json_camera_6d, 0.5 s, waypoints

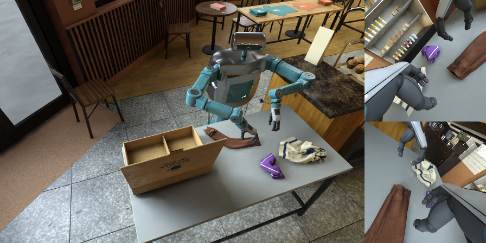R 423 114 1392, 1 70 71, 95 20 -22, 44, tips 15 17 124, 21 76 125, 4 76 125. L 606 33 1469, 2 71 70, -10 -70 71, 44, tips 15 -18 124, 21 -76 125, 4 -77 125. Base. Camera 1162, -2 -71 -70
{"right": {"position": [0.423, 0.114, 1.392], "rotation": [0.297, -0.679, 0.671, 0.955, 0.205, -0.216], "gripper": 0.044, "thumb": [0.015, 0.017, 0.124], "index": [0.021, 0.076, 0.125], "middle": [0.004, 0.076, 0.125]}, "left": {"position": [0.606, 0.033, 1.469], "rotation": [-0.995, 0.086, -0.059, -0.103, -0.697, 0.710], "gripper": 0.044, "thumb": [0.015, -0.018, 0.124], "index": [0.021, -0.076, 0.125], "middle": [0.004, -0.077, 0.125]}, "base": [0.000, 0.000, 0.000]}

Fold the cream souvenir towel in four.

{"right": {"position": [0.476, 0.126, 1.367], "rotation": [0.195, -0.697, 0.690, 0.981, 0.129, -0.147], "gripper": 0.044, "thumb": [0.015, 0.016, 0.124], "index": [0.021, 0.076, 0.125], "middle": [0.004, 0.076, 0.125]}, "left": {"position": [0.624, 0.023, 1.467], "rotation": [-0.997, 0.063, -0.036, -0.070, -0.698, 0.713], "gripper": 0.043, "thumb": [0.015, -0.017, 0.124], "index": [0.020, -0.076, 0.125], "middle": [0.004, -0.076, 0.125]}, "base": [0.000, 0.001, 0.000]}
